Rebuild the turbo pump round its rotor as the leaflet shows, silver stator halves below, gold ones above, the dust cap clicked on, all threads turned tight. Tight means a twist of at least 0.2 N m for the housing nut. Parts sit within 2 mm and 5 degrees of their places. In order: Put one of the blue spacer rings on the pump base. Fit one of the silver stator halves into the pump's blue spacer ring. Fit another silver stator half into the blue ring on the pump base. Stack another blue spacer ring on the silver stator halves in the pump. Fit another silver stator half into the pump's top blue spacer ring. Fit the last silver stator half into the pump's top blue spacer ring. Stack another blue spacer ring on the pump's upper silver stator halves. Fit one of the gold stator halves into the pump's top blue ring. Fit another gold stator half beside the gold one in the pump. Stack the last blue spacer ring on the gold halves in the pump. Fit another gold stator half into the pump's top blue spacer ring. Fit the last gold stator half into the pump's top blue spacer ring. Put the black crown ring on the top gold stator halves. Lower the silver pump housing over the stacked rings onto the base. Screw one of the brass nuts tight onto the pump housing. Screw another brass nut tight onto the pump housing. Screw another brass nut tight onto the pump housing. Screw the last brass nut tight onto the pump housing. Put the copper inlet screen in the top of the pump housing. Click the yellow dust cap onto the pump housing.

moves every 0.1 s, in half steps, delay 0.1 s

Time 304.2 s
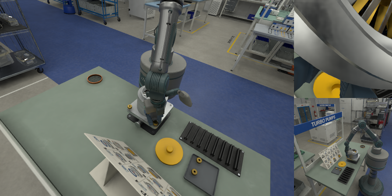C543 R527641358517598504595483525028e526499409

R504500445
R518500431
R520498446
R514498498
R503496548
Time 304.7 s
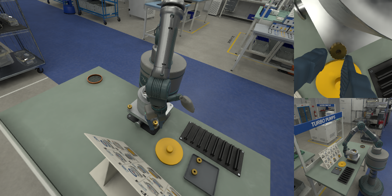C543 R530642347517598506595482524028e528503404

R486496571
R479498574
R484498531
R493500479
R506500443
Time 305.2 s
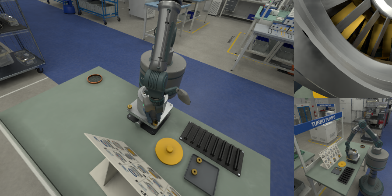C543 R527641357517599505595483525028e526500407

R518498431
R520498455
R515498504
R498496555
R483494575
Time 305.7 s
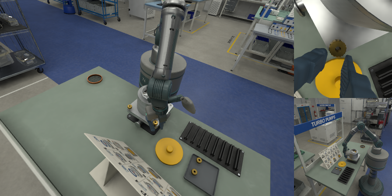C543 R530642349517599505595483525029e528502406

R479498562
R485500522
R497500468
R511498436
R519498435
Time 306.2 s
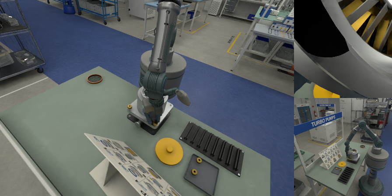C543 R527641354518598506595481524028e527502405

R519498463
R509498517
R497496559
R482496571
R479498560
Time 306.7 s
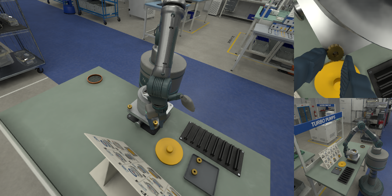C543 R529641353517598505595483525030e527500408

R489500506
R498498458
R502498457
R498498472
hold
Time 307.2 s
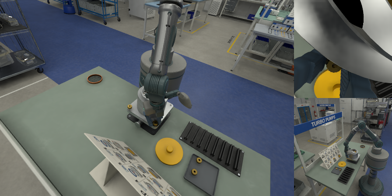C543 R528642353517598506595482524028e527502406

hold
R495498507498484500500
R498498514498472500472
R498498516498476500500
hold
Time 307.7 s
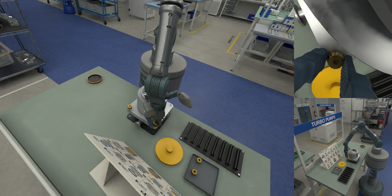C543 R528642353517598507593482533027e527502406

hold
R499496510500502502500
R497496509500516502500
R497496505502530500500
R494496503502540500500
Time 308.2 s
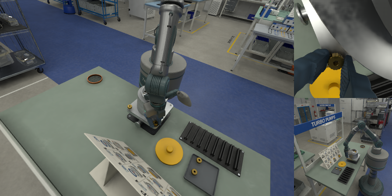C543 R528642353516599505594483531024e527501406

R494496503502542500500
R494496501500544500500
R494496499500546500500
R494498499500544500500
R495498497500544500500
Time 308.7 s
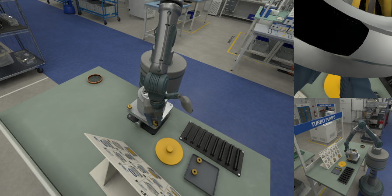C543 R528642353517599500598483496025e527500408

R497498496500544500500
R499498496498540500500
R500498498498526500500
hold
hold
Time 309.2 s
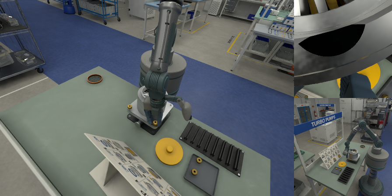C543 R528642351516599495594483469024e527499408

hold
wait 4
R500498502500504500510
R500498502500502500508
hold
hold
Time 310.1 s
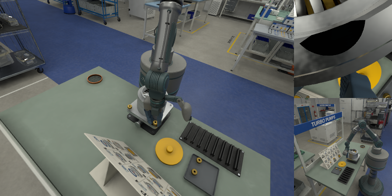C543 R528642351516599495593483468033e527499408

hold
hold
R501498504500486500500
R503498506500468500500
R503498508500458500500
R501496508500458500500
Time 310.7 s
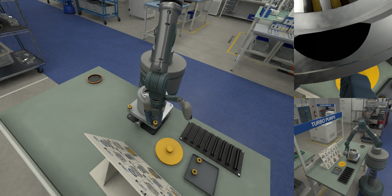C543 R528642352517599497597483481032e527500408

R499496508500460498500
R499498508500460498500
R499498508500460500500
R501498508500460500500
R499498508500460500500
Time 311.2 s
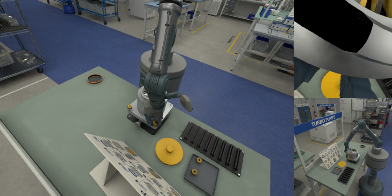C543 R528642353517598503598482513032e527501407

R499498508500462500500
R499496506500474500500
hold
hold
hold
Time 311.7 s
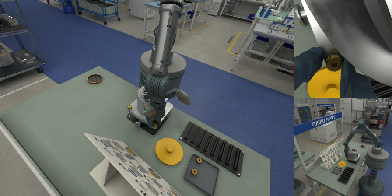C543 R528642354516598507591482538032e527501406

R500498502500502500468
hold
hold
hold
hold
hold
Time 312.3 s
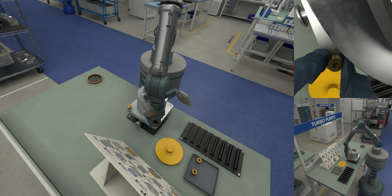C543 R527642354516598507591482537025e527502406

R500496502500508500500
R500496500500524500500
R498496498500536500500
R495496497500542500500
R495498497500542500500
R495498497500544500500
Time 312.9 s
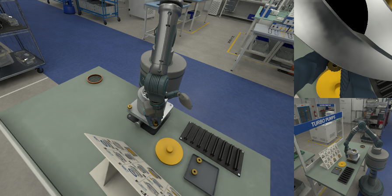C543 R528641353517598503597482514025e527501407

R493498497500544500500
R493498497500544500500
R494500499498534500500
R494500501498518500500
hold
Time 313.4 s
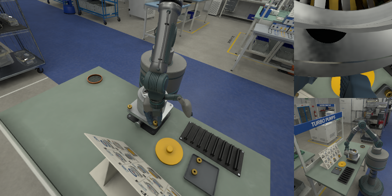C543 R528641352517598498597482483024e527500408

hold
R490500501500510502500
R488500500500518502500
R488500498500522500500
R488500498498520500500
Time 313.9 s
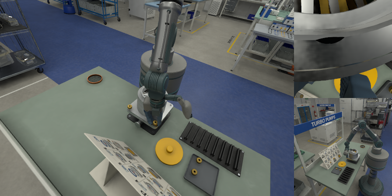C543 R528641352517598497595483475024e526500408

R488500500498514502500
hold
hold
R488500502500504502510
R488500502500504502508
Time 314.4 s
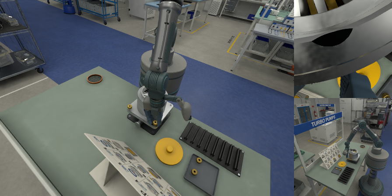C543 R528641351517598495593482468024e526499408

hold
hold
R488498502
R494486503
R502466500
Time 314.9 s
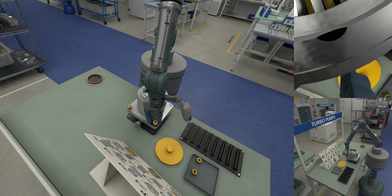C543 R528641351517598495593483467032e527499409

R505434493500496502500
R512418486500492500500
R521444477500482500500
R530484469502470500500
R533510465504462499500
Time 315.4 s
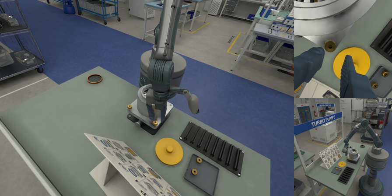C543 R531628346517599497596483478032e530495413

R533516465504462499500
R535516466502462500500
R537516464500462500500
R537518462500462498500
R537520460500464498500
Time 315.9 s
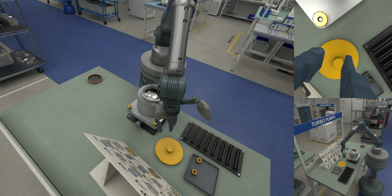C543 R540633336516599505598483511032e534504403

R538520460500464500500
R540518460500464500500
R540518458498464500500
R540520458498464498500
R542520457498462498500
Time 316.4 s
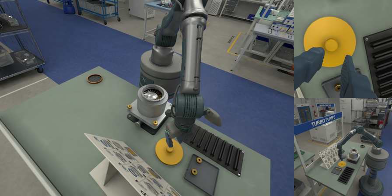C543 R549638326514598510590483539032e539513395

R540520456498462498500
R540520456496464501500
R538520458496464501500
R540520460496464501500
R536518458496462501500
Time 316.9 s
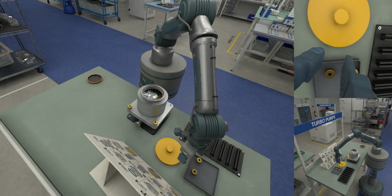C543 R559644314511599513572483567032e546526386

R537518460496464499500
R533516465496466499500
R528514472498472500500
R521508479498480500500
R511502490498490500500
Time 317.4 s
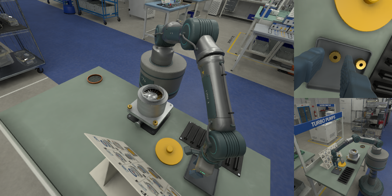C543 R567649305507599514550485585032e551540380

R502498500
hold
hold
R503512506
R506528511
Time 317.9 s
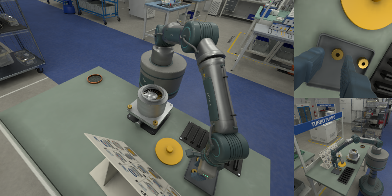C543 R568650304507599513547485587032e552542380

R506542513
R506542513
R503536510
R503526506
R500514502
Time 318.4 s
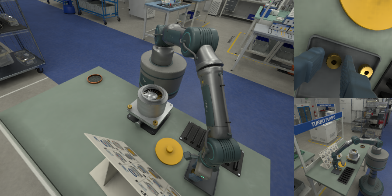C543 R569660306507599513548485587032e553546379

hold
hold
R498496502498498500468
hold
R500496502500500500500
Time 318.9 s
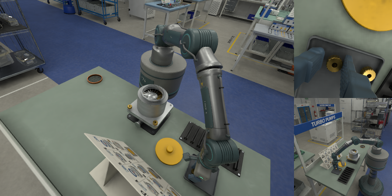C543 R569661305507599513547486587026e553547378

hold
hold
hold
R498476500
R494452499500498500500
R488428514500492500500
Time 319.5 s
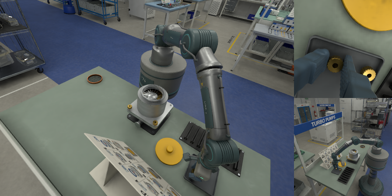C543 R569659305507599513547485587024e553545379

R482422539502482502500
R478434568504472501500
R476454595507466503500
R474468609507464503500
R476466611506462501500
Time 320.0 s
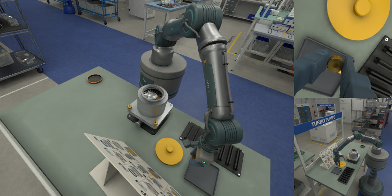C543 R564644319503599516528484595024e551523389

R476468613506464501500
R474468613506464501500
R474468613504466501500
R476466613504466499500
R476468613504466499500
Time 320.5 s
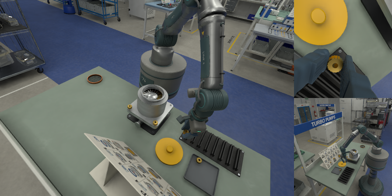C543 R558637347497598518497482598024e550503404

R476468611504464499500
R476468611502462498500
R476468609500462498500
R477470605500462498500
R478474596498464498500
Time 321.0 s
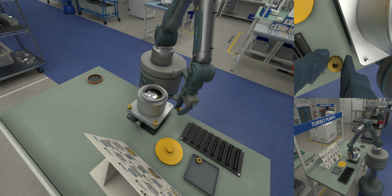C543 R552629375494598517466482592024e547488423

R480494580497468496500
R481518562498476498500
R485536533500486500500
R489542510
R494528501
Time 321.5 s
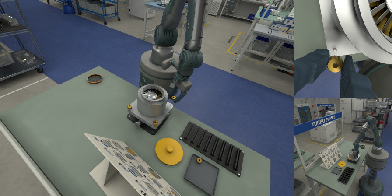C543 R547632390492599513446484583024e546486426

hold
hold
hold
R500508500
R498518498
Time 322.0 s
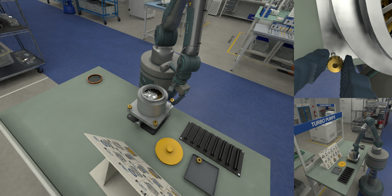C543 R547635390492599513446484583024e546487425

R498522498
R500516500
R500510502
R500508502498502500500
R501504504498512498500
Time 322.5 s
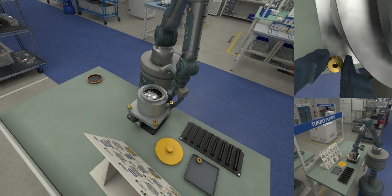C543 R546640389492599514447484583024e546490420

R501500506500522500500
R501498506500528500500
R501498506502530500500
R503498506500530500500
R503498506500528500500
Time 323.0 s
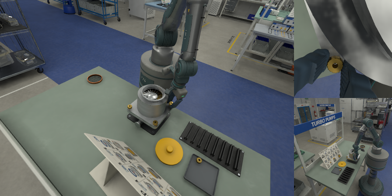C543 R547640389495599514462485591024e546490420

R501498504500518500500
hold
hold
R499498504500500500510
R499496504502500502504
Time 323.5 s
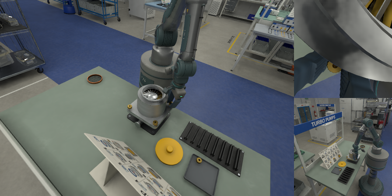C543 R547640389497599515475485596024e545490420

R501496506
R499496510504502501500
R479498505504500501500
R463498493
R483500492
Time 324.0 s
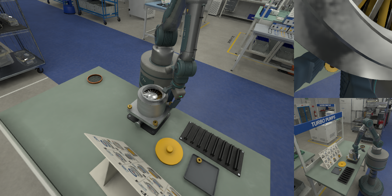C543 R546640390496598517475482595029e545490420

R523498494
R558498508
R569498518
R545498520
R505498518
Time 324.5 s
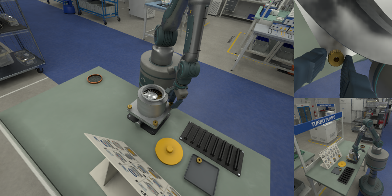C543 R553640391495598518475482595028e550491420

R456498505
R432498492
R439500485
R470500486
R521498495
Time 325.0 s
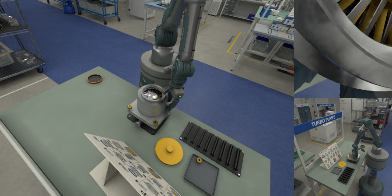C543 R543640389497598518475482595028e543491419

R557498504
R567498518
R552498521
R506498515
R461498508
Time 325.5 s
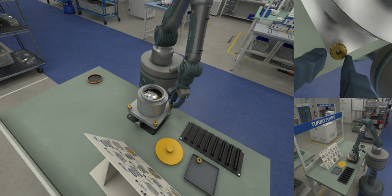C543 R554641391495598518475482595028e550491420

R434498492
R435500485
R472500486
R515498494
R553498504
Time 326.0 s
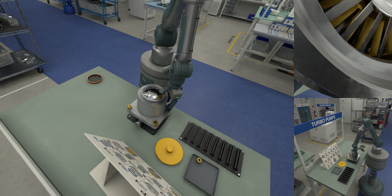C543 R544641389496598517475482595028e544491418

R569498516
R552498521
R513498518
R463498508
R434498494
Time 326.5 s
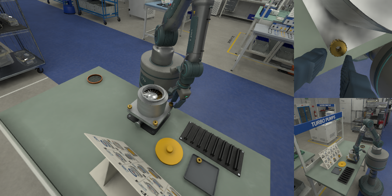C543 R554641392495598518475482595028e549491420

R437500485
R463500485
R513498494
R553498502
R567498516
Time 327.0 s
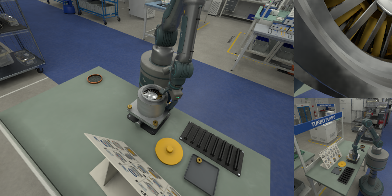C543 R546641389496598518475482595028e546491418

R556498522
R513498516
R467498509
R436498493
R433498486
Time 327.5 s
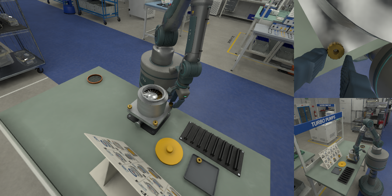C543 R551641392495598517475482595030e548491420

R466498487
R509498493
R551498503
R569498516
R556498520
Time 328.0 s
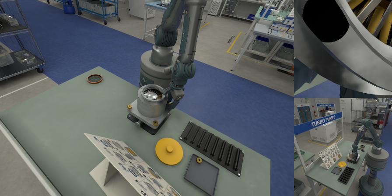C543 R549641390496598518475482595028e548491419

R519498517
R469498509
R435498496
R435500485
R459500486
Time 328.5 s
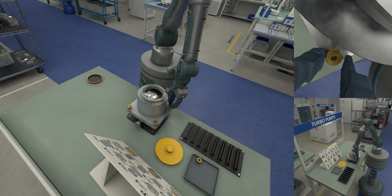C543 R546641390496598517475483595030e544491419

R509500493
R549498501
R567498514
R560498519
R519498517
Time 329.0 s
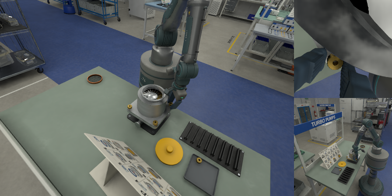C543 R552641391495598518475481595028e549491419

R473498512
R439498497
R431498486
R459498486
R503498491
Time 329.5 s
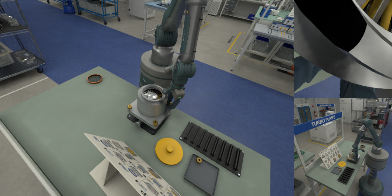C543 R543641390496598518475482595029e543491418

R547498501
R569498514
R558498520
R525498519
R475498510
